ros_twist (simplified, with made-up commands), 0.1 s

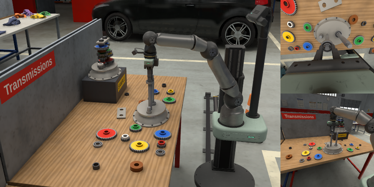R 284 -486 249, 0 0 -100, -100 3 0, 28. Camera 1920 -252 863, -91 -16 -39, -17 99 -2

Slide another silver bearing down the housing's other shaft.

twist: {linear: {x: 0.000, y: 0.001, z: -0.064}, angular: {x: 0.00, y: 0.00, z: 0.00}}
gripper: {position: 0.028}
